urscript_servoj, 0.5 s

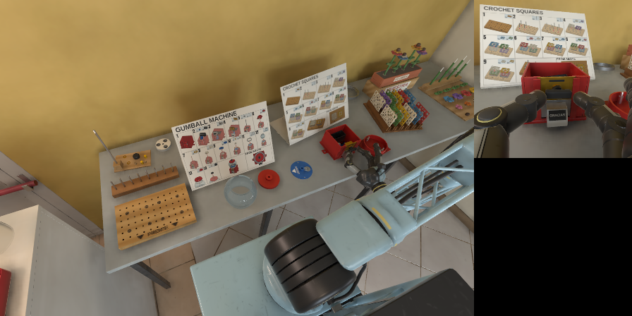R joints 86 72 5 106 102 84 -87, 417 -580 73, 99 -12 -1, -12 -99 -3, 39, tips 0 -21 175, 30 105 172, 0 41 182, -30 96 176. Torso joints 626. Base. Camera 9 175 920, 56 -23 -80, -38 -93 0
servoj([1.5051, 1.2490, 0.0925, 1.8462, 1.7823, 1.4627, -1.5135])
rq_move(190)
set_thumb([0.000, -0.021, 0.175])
set_index([0.030, 0.105, 0.172])
set_middle([0.000, 0.041, 0.182])
set_ring([-0.030, 0.096, 0.176])
set_torso([0.626])
set_base([0.000, 0.000, 0.0000])

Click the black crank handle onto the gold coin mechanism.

servoj([1.5283, 1.2443, 0.0575, 1.8583, 1.7481, 1.4987, -1.5120])
rq_move(158)
set_thumb([0.000, -0.039, 0.176])
set_index([0.030, 0.122, 0.159])
set_middle([0.000, 0.042, 0.180])
set_ring([-0.030, 0.120, 0.162])
set_torso([0.625])
set_base([0.000, 0.000, 0.0005])
